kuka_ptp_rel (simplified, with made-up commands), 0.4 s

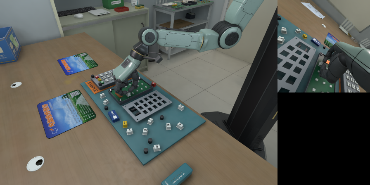R joints -3 15 85 13 -66 -24, 665 93 39, -1 -3 -100, 90 43 -2, 1, tips 22 41 129, 25 69 131, 8 54 77, -14 51 68. Torso joints 668. Base. Camera 656 705 522, -6 -78 -62, -100 9 -2

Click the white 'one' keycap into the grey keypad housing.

PTP_REL {A1 0.01, A2 0.03, A3 -1.54, A4 0.14, A5 1.44, A6 -0.39}
GRIP(0.0)
